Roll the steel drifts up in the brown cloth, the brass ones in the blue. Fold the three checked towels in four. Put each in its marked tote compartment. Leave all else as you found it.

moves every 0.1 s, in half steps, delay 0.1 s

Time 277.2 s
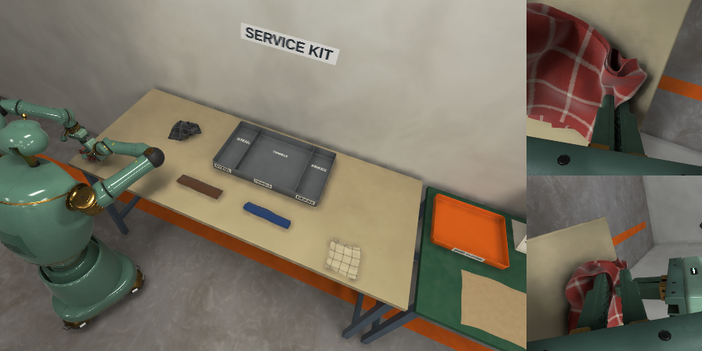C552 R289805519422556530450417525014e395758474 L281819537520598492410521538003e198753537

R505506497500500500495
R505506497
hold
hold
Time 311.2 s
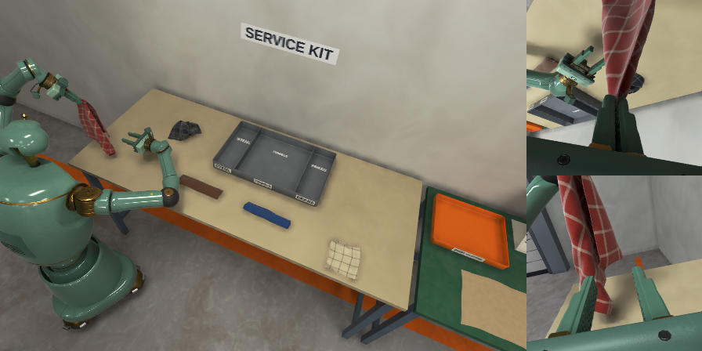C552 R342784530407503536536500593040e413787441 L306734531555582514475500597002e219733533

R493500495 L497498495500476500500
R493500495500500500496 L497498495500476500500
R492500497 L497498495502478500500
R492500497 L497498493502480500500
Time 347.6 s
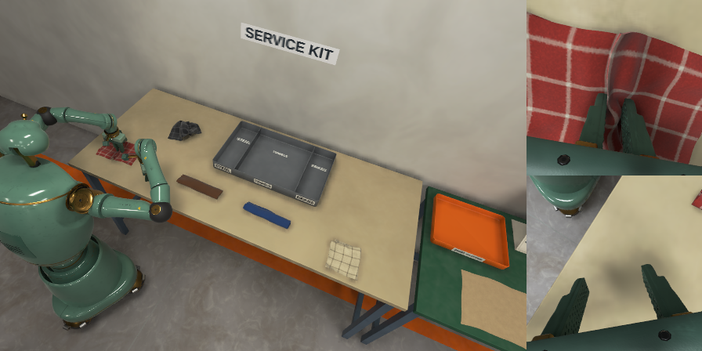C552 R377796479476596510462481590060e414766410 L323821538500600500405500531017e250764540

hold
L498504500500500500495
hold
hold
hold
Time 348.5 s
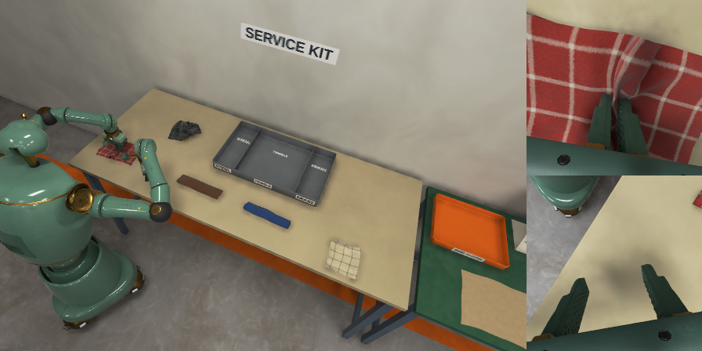C552 R377796479476596510462481590060e414766410 L323821538500600500405500531008e250764540

L498504500500500500497
hold
L500506500500502500503
hold
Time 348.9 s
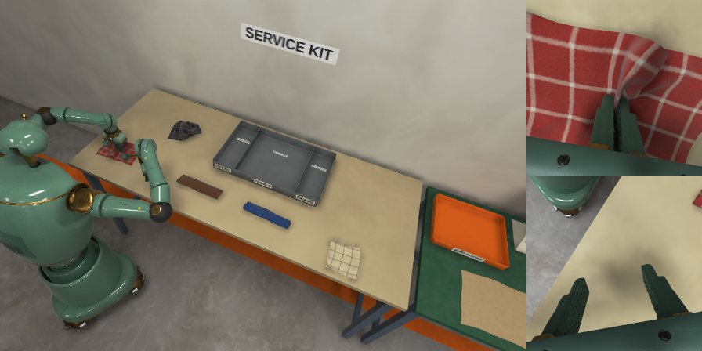C552 R377796479475596510462481590060e414766410 L323821538500600500405500532004e250764540

L498504500500500500495
hold
hold
hold
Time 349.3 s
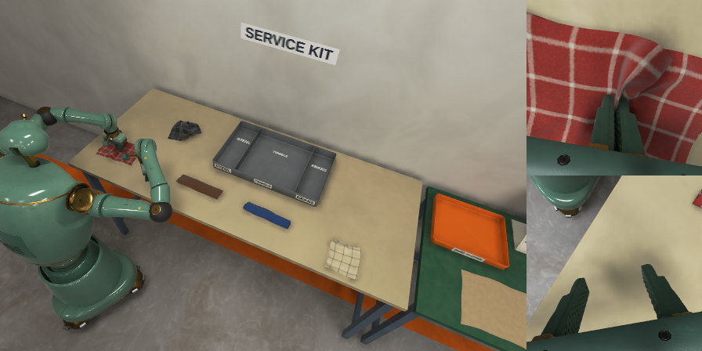C552 R377796479475596510462481590060e414766410 L323821538500600500405500532003e250764540

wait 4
L498502500
L496500499e498506502
L494498499e496506501
L492496501
L488496500
L484498501
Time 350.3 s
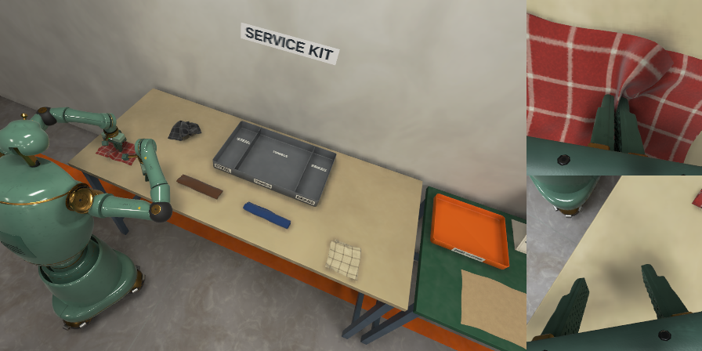C552 R377796479475596510462481590060e414766410 L322821538500600500405500532003e249765540

L481498503
L481498503
L481500503
L481500503
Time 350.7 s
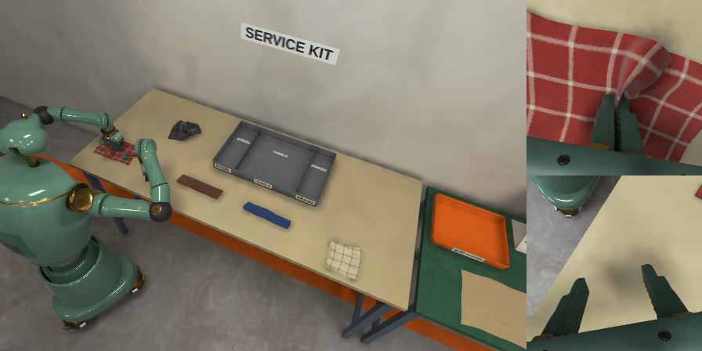C552 R377796479475596510462481590060e414766410 L318821538500600500405500532003e245765541

L481500503
L481498503
L481498503
L482500501
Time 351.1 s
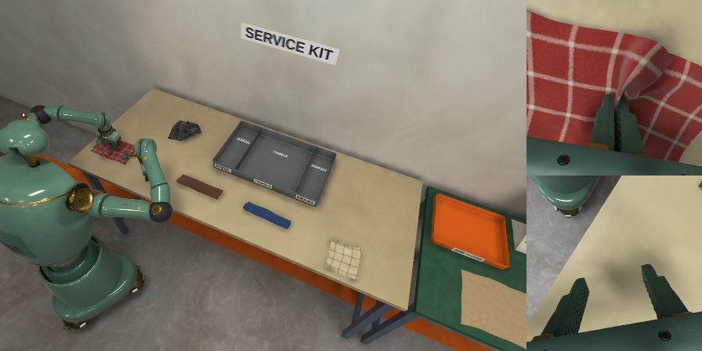C552 R377796479475596510462481590060e414766410 L314821539500600500405500532003e241764542

hold
L496500499
hold
hold
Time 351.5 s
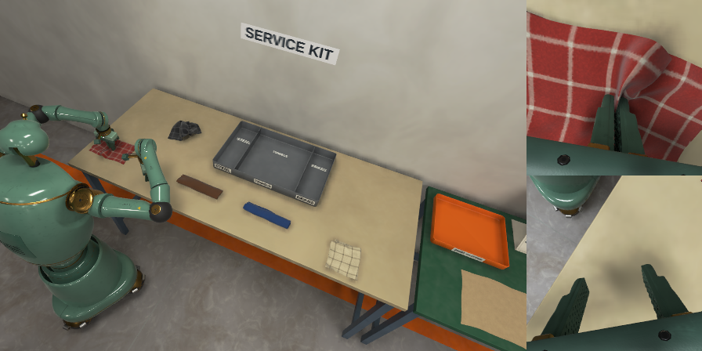C552 R377796479475596510462481590060e414766410 L312821540500600500405500532003e239764543

L489498502
L479498503
L475500504
L475500504
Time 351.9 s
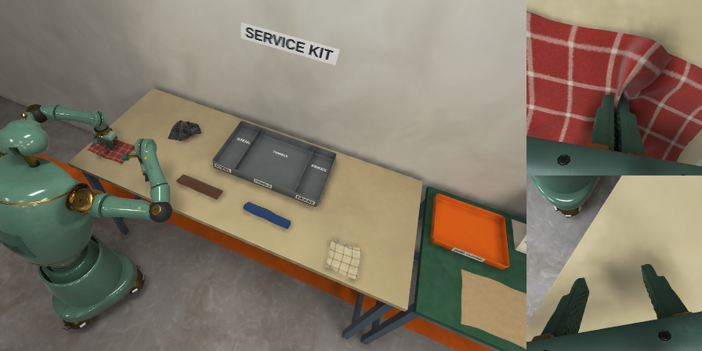C552 R377796479475596510462481590060e414766410 L309821540500600500405500532003e237764543

L475500504
L475498504
L475498506
L475500504
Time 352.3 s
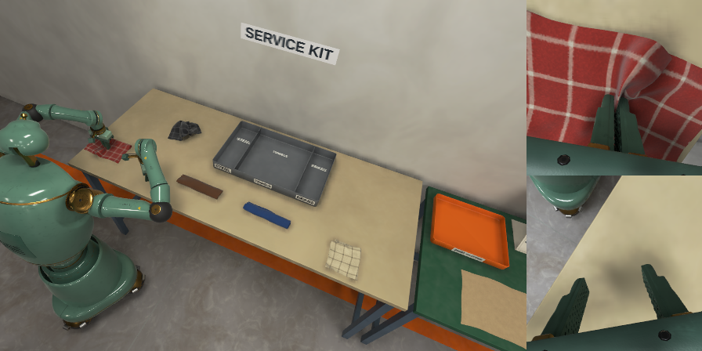C552 R377796479475596510462481590060e414766410 L304821542500600500405500532003e232764544

L475500504
L477500504
L483502503
L492506501
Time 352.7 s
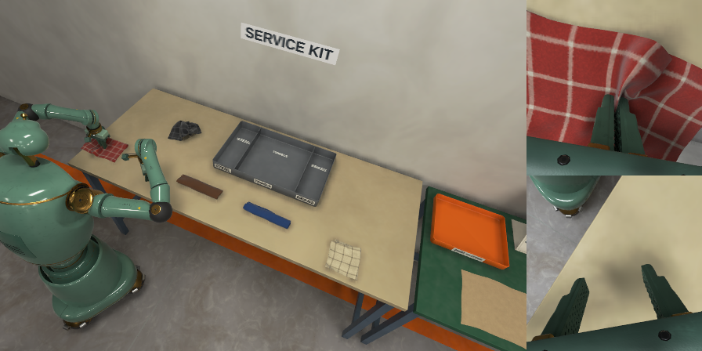C552 R377796479475596510462481590060e414766410 L299821543500600500405500532003e227764544

hold
L498504500
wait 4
L498504498500500500510
L498504498500500500506
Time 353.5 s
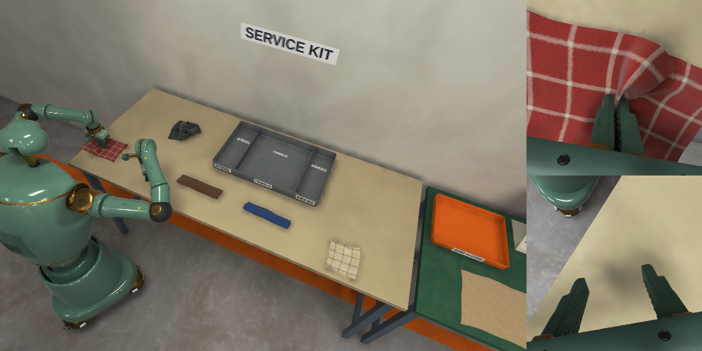C552 R377796479475596510462481590060e414766410 L298821543500600500405500532003e226765544

hold
hold
L500504500500500502510
hold
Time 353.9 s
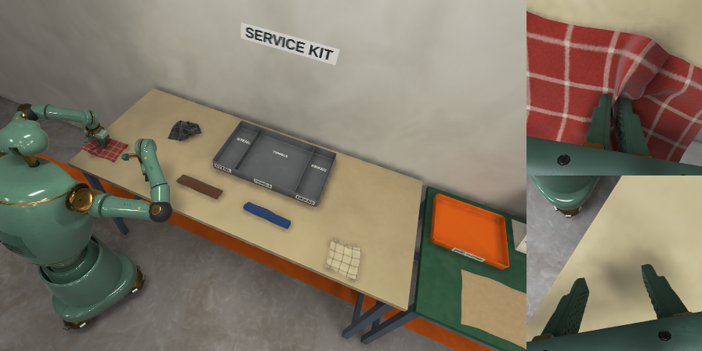C552 R377796479475596510462481590060e414766410 L298821543500600500405500532009e225765544

hold
hold
hold
hold
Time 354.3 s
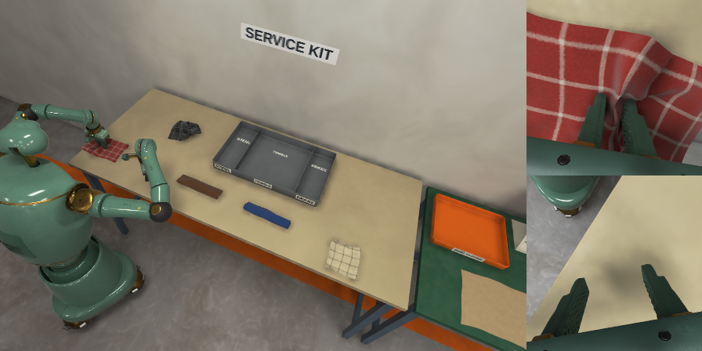C552 R377796479475596510462481590060e414766410 L298821543500600500405500532019e226764544

hold
hold
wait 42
L500504498500500500509
hold
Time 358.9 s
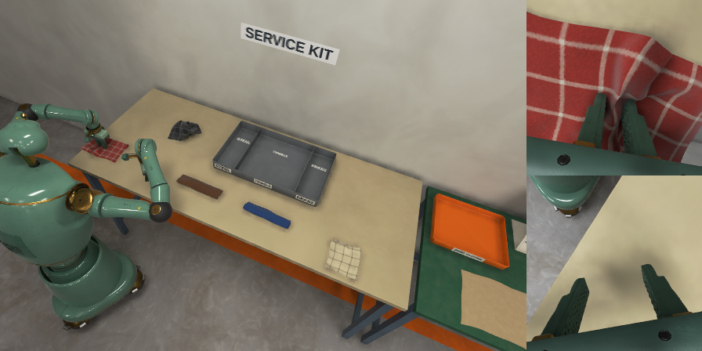C552 R377796479475596510462481590060e414766410 L298821543500600500405500532019e226764544

hold
hold
L500504500500500500510
hold
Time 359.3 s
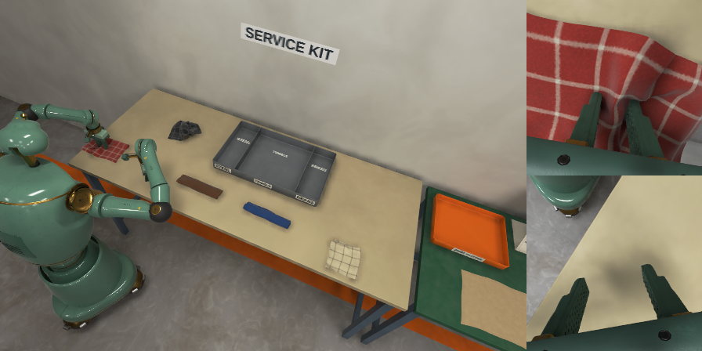C552 R377796479475596510462481590060e414766410 L298821543500600500405500532038e226765544

L500504500500500500509
hold
L500504498500500500510
hold
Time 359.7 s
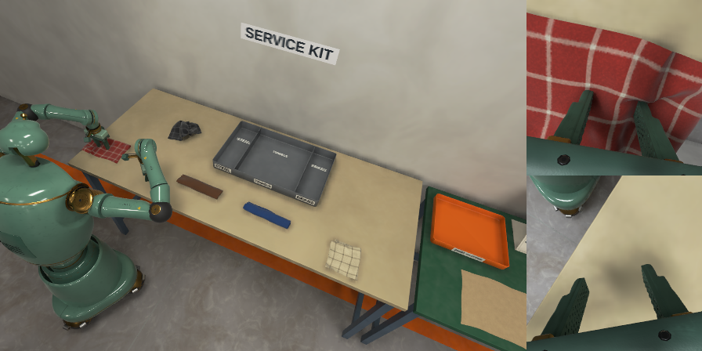C552 R377796479475596510462481590060e414766410 L298821543500600500405500532056e226765544

L500504498500500500510
hold
hold
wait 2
L498490500500500498500
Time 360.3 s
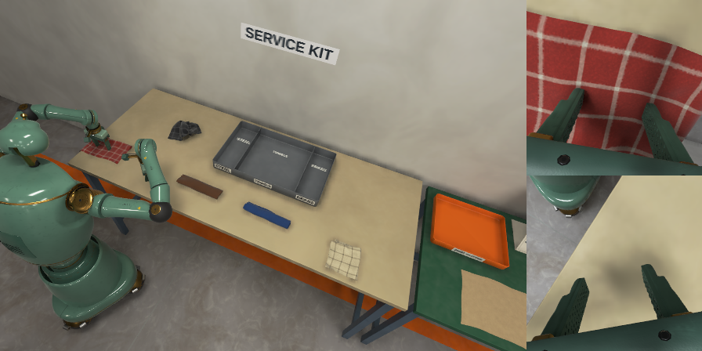C552 R377796479475596510462481590060e414766410 L298821543501600500405501532066e225765544

L496478499499500496500
L494470501497500493500
L491468503497500491500
L481476507494500485500e454512499
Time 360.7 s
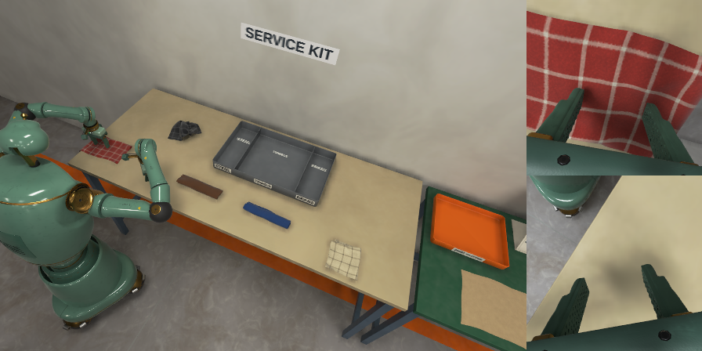C552 R377796479475596510462481590060e414766410 L297817543504600499405504532066e223763544

L466484513490502476500e424532496
L457488517489502470500e410540490
L457488517489502470500e413540484
L459488518489502470500
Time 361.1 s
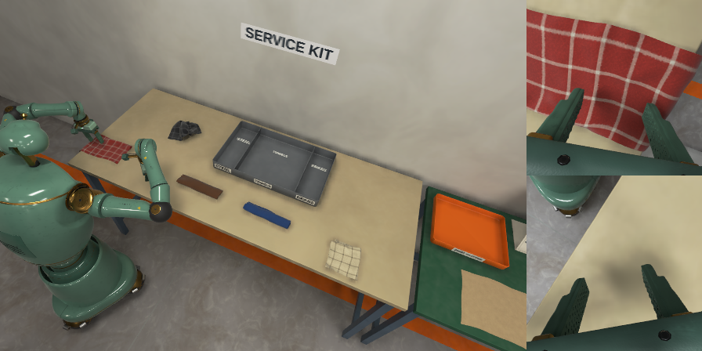C552 R377796479475596510462481590060e414766410 L290813547523597492408524532066e208768543

L459486518489500470500
L457486517489500470500
L457486517489502470500
L459486518489502470500
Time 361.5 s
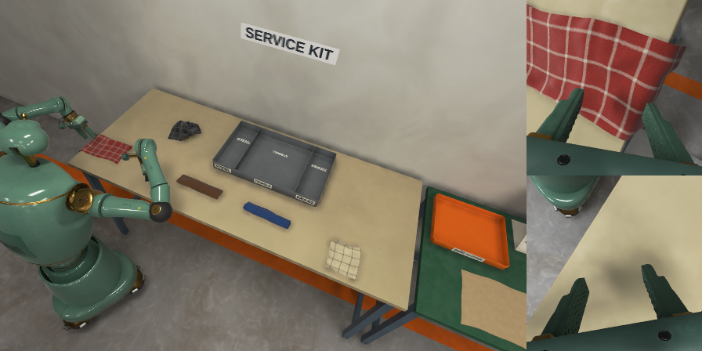C552 R377796479475596510462481590060e414766410 L281810551544588484417547529066e191776537

L459488516489502470500
L463502514489502470500
L468518513487502470500
L470528513487500468500
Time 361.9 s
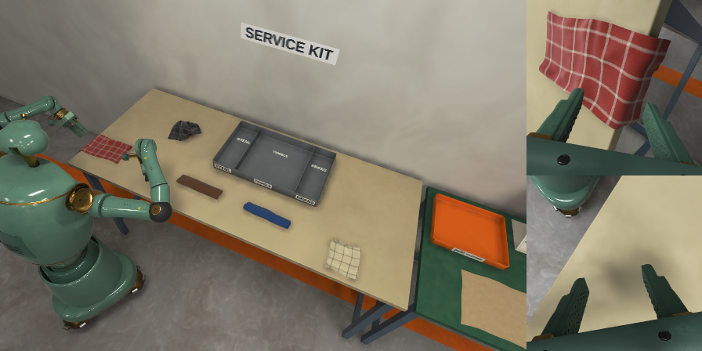C552 R377796479475596510462481590060e414766410 L272809554563574476431567526066e179781530

L470528513489500468500
L468526511489502468500
L470526511489502468500
L472524512489500470500
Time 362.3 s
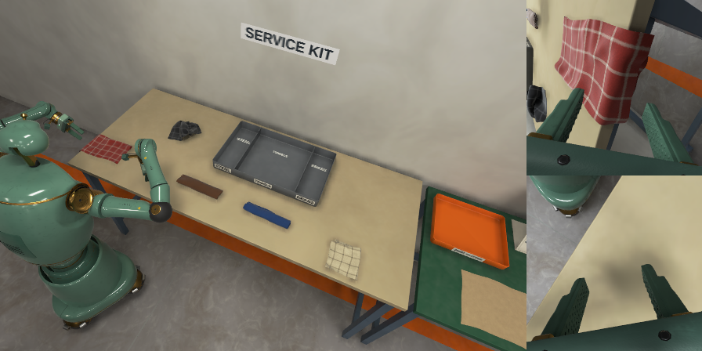C552 R377796479475596510462481590060e414766410 L265815558578554469449584519066e172787523

L474520512490500472500e497550481
L480516509493500481500e504558485
L489510502497500491500e504534490
hold
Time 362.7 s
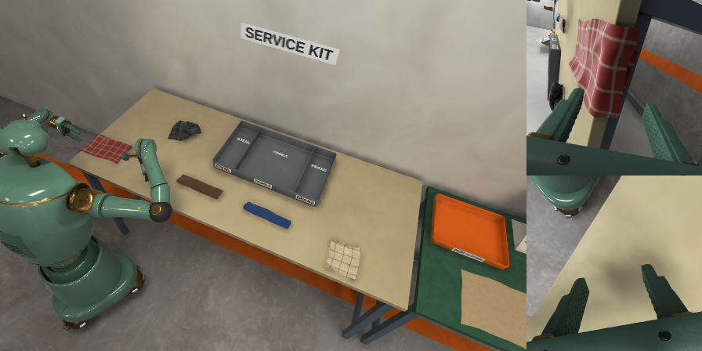C552 R377796479475596510462481590060e414767410 L260820560586538467465593513066e171797519

hold
hold
hold
L517506495500500500504
L534514491500500500509
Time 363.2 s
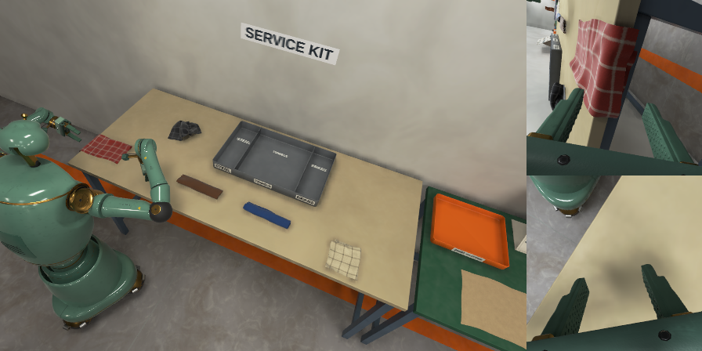C552 R377796479475596510462481590060e414766410 L260820560587538467465593514066e171798519

L540516488
L540516488500500500505
L538516490
L536514490
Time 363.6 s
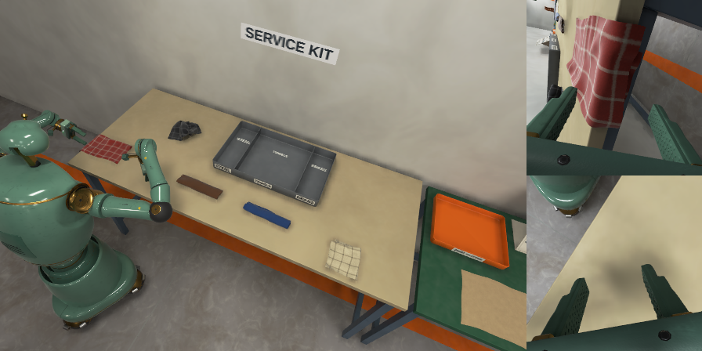C552 R377796479476596510462481590060e414766410 L268823558586538467465593514080e175801521

L528508490
L522502491
L517498493
L515498492
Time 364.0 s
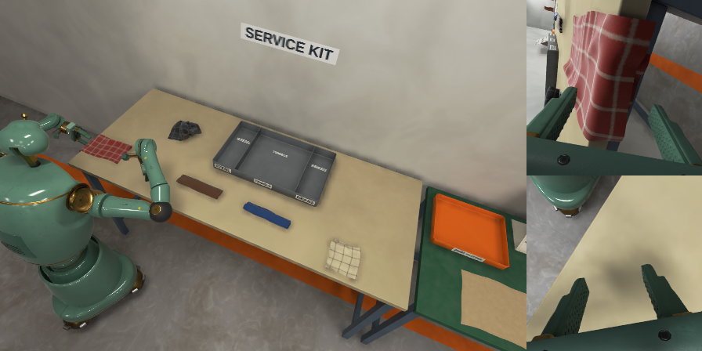C552 R377796479476596510462481590060e414766410 L275825556586538467465593514080e178804522

L515498492
L517498493
L517498493
L515496494
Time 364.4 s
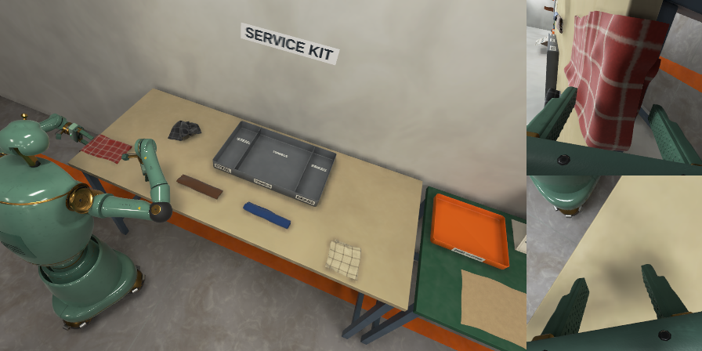C552 R377796479476596510462481590060e414766410 L279825555586538467465593514080e179805523

L507492497
L500490498
L498488500
L498488500
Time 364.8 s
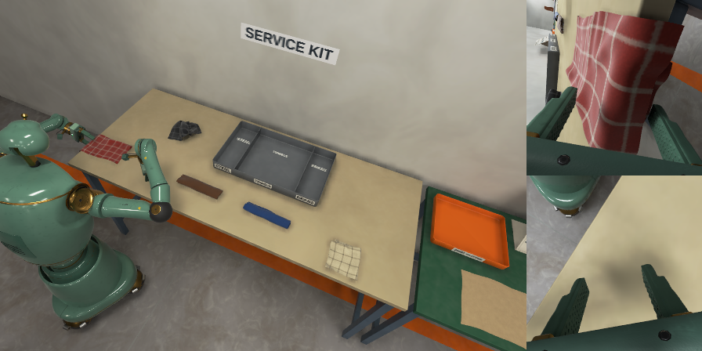C552 R377796479475596510462481590060e414766410 L281824554586538467465593514080e180805523

L496488501
L494488501500500500497
L491488503
L491488503
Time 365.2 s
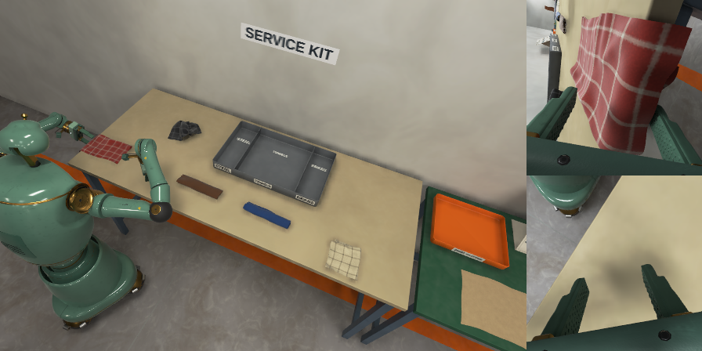C552 R377796479475596510462481590060e414766410 L280821554587538467465593514078e179804523

L492490501
L494490501500500500494
L491488503
L489488504500500500495
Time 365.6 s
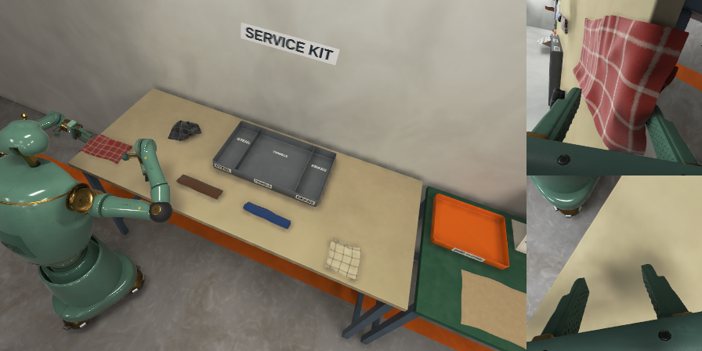C552 R377796479475596510462481590060e414766410 L278819555586538467465593514071e178802523

L487488504
L488488502500500500495
L491490503
L494492501500500500495
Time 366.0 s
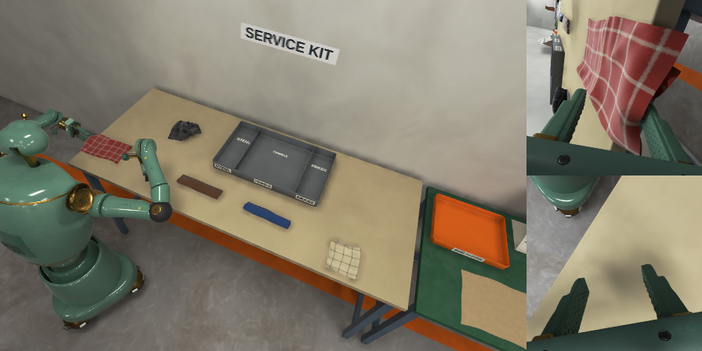C552 R377796479475596510462481590060e414766410 L276817556586538467465593513061e177801523

L496492501
L496492501
L496494499
hold
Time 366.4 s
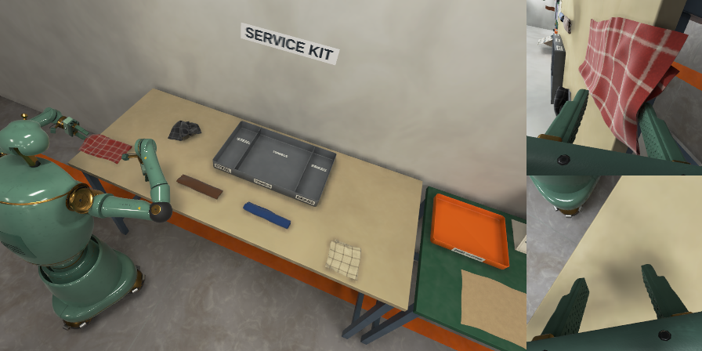C552 R377796479475596510462481590060e414766410 L275815556586538467465593513056e177800523

hold
hold
L504500499499500496497
L507502497497500491500
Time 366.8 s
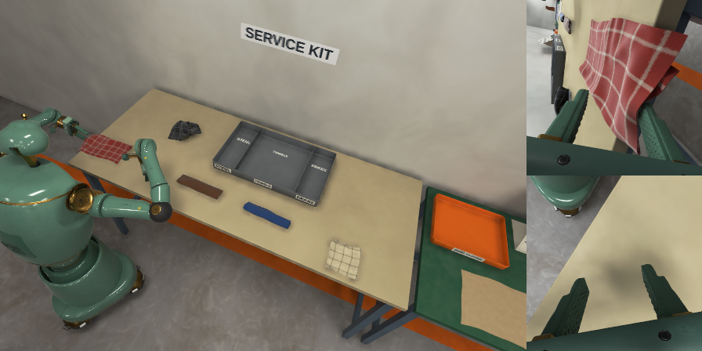C552 R377796479475596510462481590060e414766410 L274815556587537467465593513056e176800523

L507502495497500491500
L507502495497500491497
L509502495
L509502497
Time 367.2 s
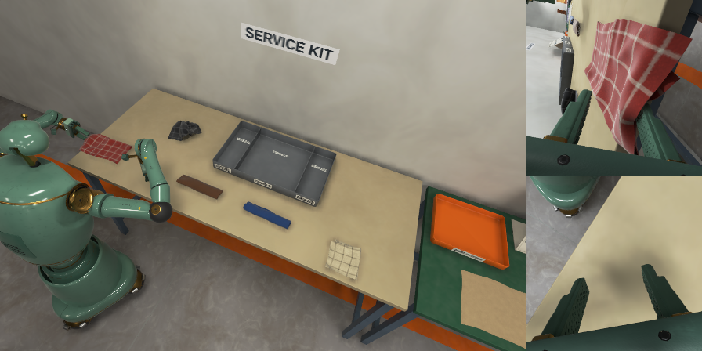C552 R377796479475596510462481590060e414766410 L276816555589531466471595511050e177802522

L509502497
L507502495
L507502495
L507502497500500500497
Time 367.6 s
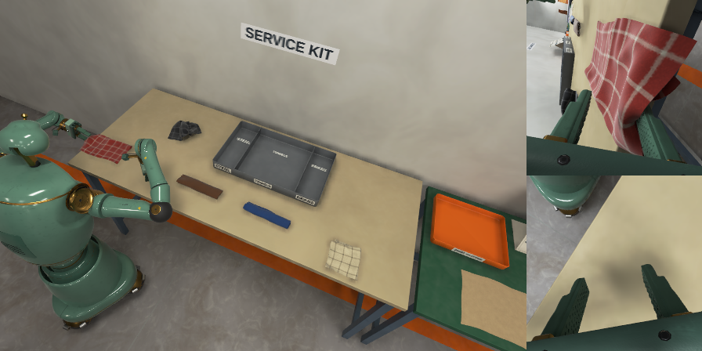C552 R377796479475596510462481590060e414766410 L278816555589531466471595511050e178803522

L505502497
L502500498
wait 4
L498496500
L494492501
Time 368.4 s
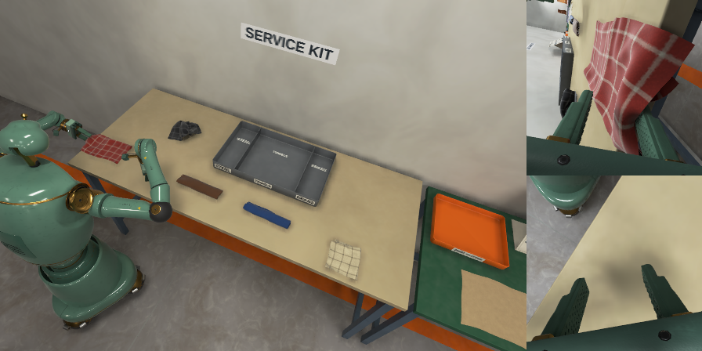C552 R377796479476596510462481590060e414766410 L278817555589531466471595511047e178804523

L491490503
L489490502
L489492502
L489492502
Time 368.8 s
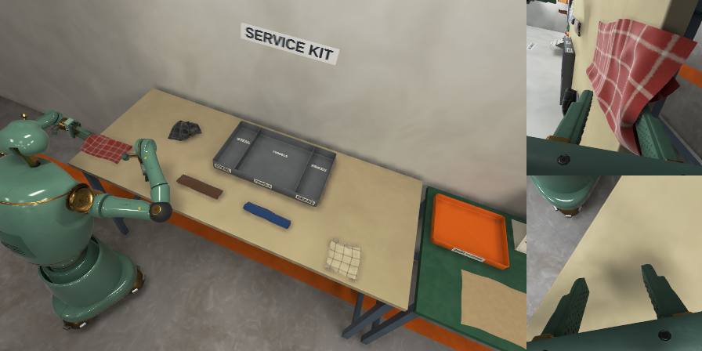C552 R377796479475596510462481590060e414766410 L277815555589531466471595511047e178803522

L491490503
L493488503
L494488501
L494488501
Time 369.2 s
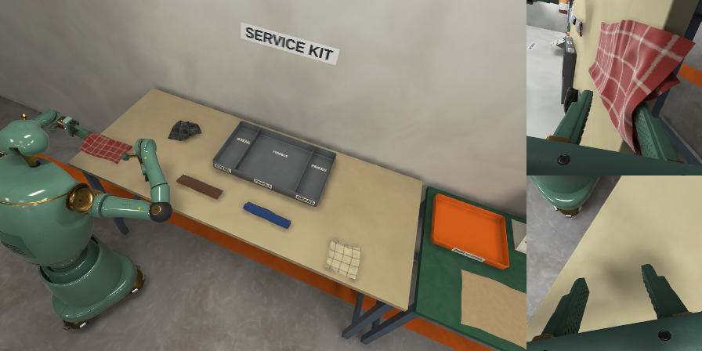C552 R377796479475596510462481590060e414766410 L275813556589531466471595511047e177802522

L496486499
L496486499500500500497
L498488500500500500497
L500488500
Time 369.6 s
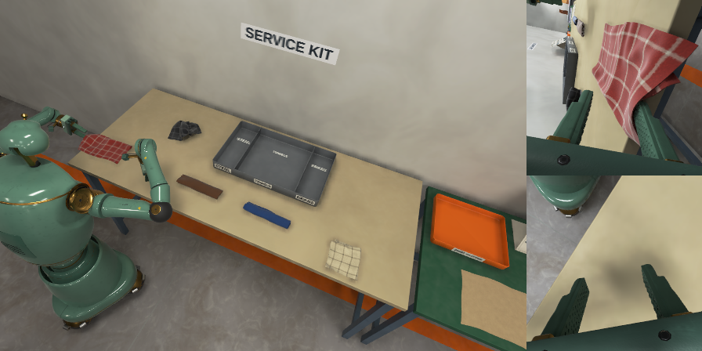C552 R377796479475596510462481590060e414766410 L274810556589531466471595511047e176800522

L502488498
L502488498
L502488498
L502488498
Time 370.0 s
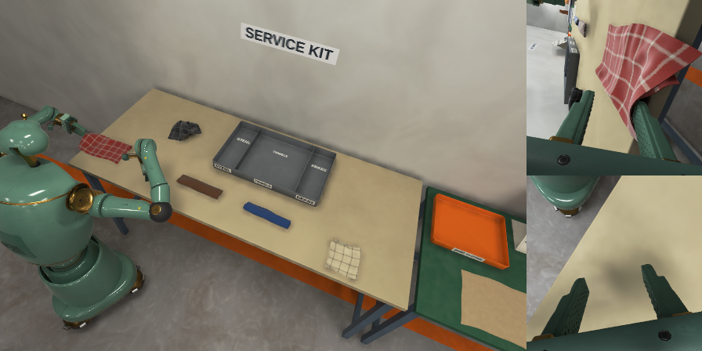C552 R377796479475596510462481590060e414766410 L275808556589531466471595511044e176800523

L500492498
hold
hold
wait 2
L505504497
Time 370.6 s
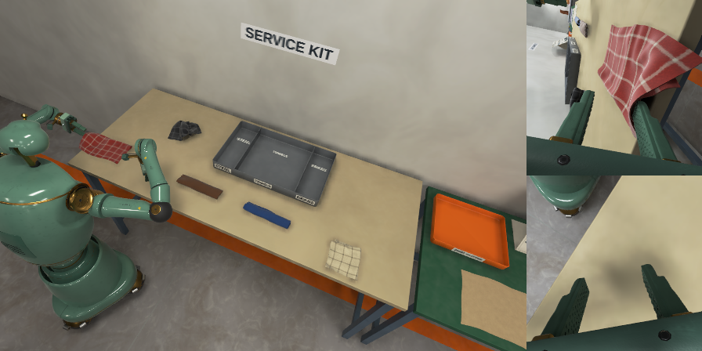C552 R377796479475596510462481590060e414766410 L275807556589531466471595511044e176799523

L511508496500500500497
L513510494e504500503
L513510494
L511508496
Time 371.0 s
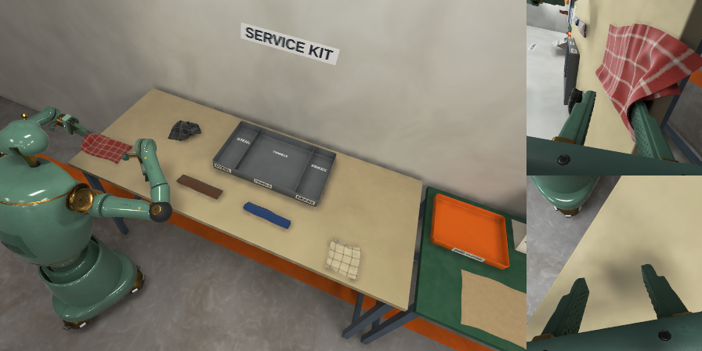C552 R377796479475596510462481590060e414766410 L277809555589531466471595511041e177800523

L511510494
hold
hold
hold
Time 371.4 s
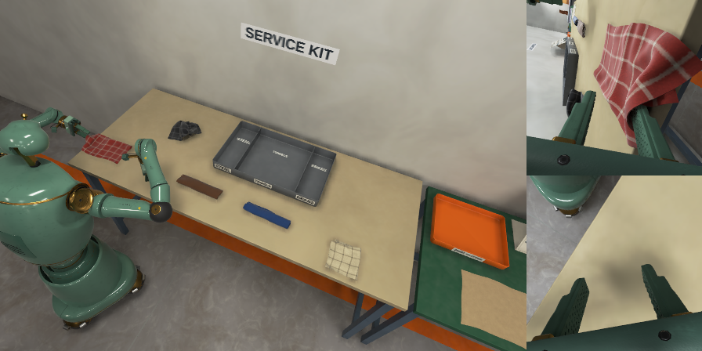C552 R377796479475596510462481590060e414766410 L279810555589531466471595511041e178801524

L500500500
L500500500
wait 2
L498504500500500500489
L498508500500500500479
L496510499
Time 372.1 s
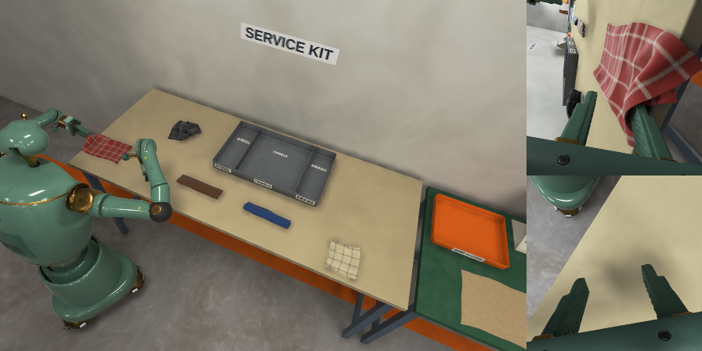C552 R377796479475596510462481590060e414766410 L279811555589531466471595511030e178801523

L496512499500500500490
L496512499
L498510500500500500490
L498510502
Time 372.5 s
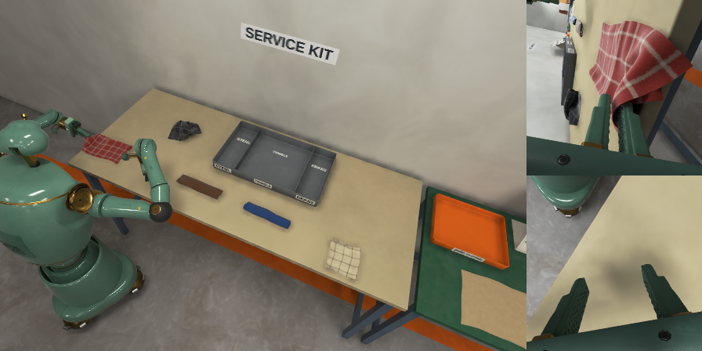C552 R377796479475596510462481590060e414766410 L278814555589531466471595511010e178802523

L498510500
L498506500
hold
hold
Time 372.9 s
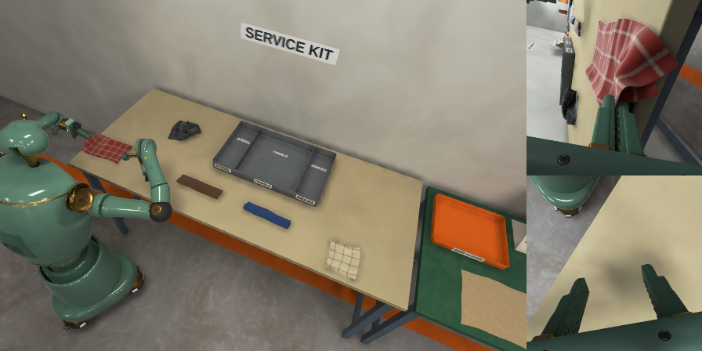C552 R377796479475596510462481590060e414766410 L278816555589531466471595511002e178802523

hold
L498488498503500507500
L496476497506500515500
L496470499507500517500
L496470499507500517500
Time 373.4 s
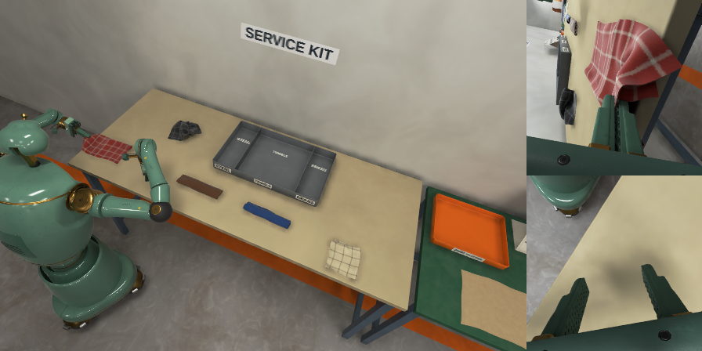C552 R377796479475596510462481590060e414766410 L277813555587536467466593513002e177800523

L496470499507500517500
L496470499507500519500
L496466497508500526500
L496462499511500530500
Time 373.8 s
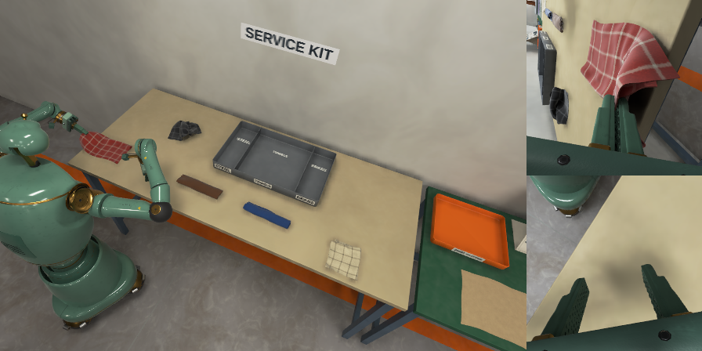C552 R377796479476596510462481590060e414766410 L277807555581549469454587518002e178794526

L494462499515500535500
L494462499515502535500
L494460499513500534500
L494458499513500534500
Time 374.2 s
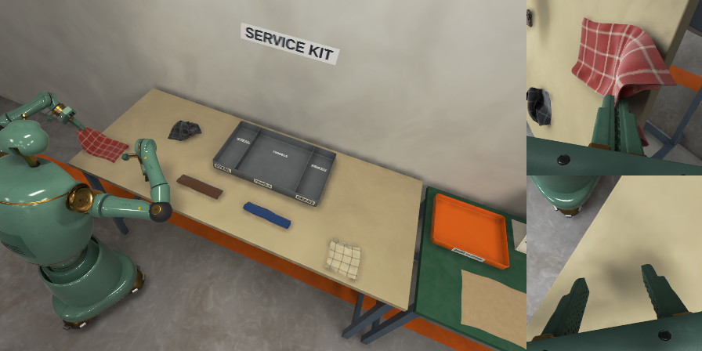C552 R377796479476596510462481590060e414766410 L276799555566570474435571526002e182784531

L494458499515500535500
L494460499513500532500
L496474499507500519500
L498490500503500507500
